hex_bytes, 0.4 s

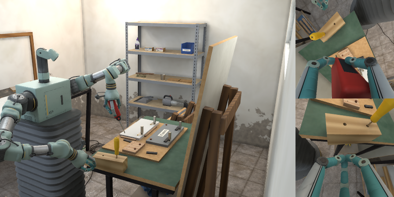R -295 804 1353, 51 70 50, 63 9 -77, 0, tips 0 -7 143, 5 6 147, -8 3 148. L -203 569 1557, 3 100 -3, -89 4 46, 30, tips 0 9 139, 15 -28 144, -28 2 144. Base. Camera 859, 0 29 96, 100 -1 0

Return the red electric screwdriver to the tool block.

8A48C993D80384F7F4FFF800800800800800800800800800800800800800800800E5D800800800800800800800800800800800800
